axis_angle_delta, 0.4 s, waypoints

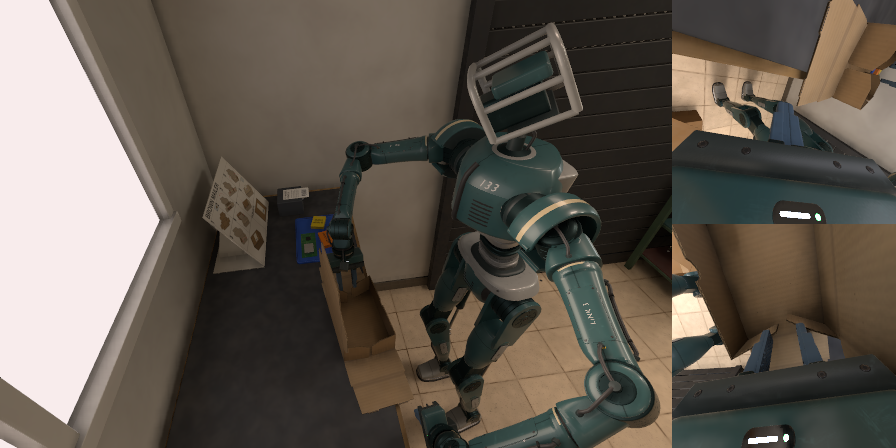R 465 -48 84, 0 18 -98, 100 2 0, 34. L 384 355 21, 2 -71 -70, 1 -70 71, 0. Base. Camera 610 671 944, -13 -76 -64, -97 22 -6

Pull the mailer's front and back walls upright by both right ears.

right position: 0.1 0.0 -0.1; gripper: 3.4
left position: 0.1 0.0 -0.1; rotation: 0.69 0.71 0.12 0.2
base: 0.0 0.0 0.0
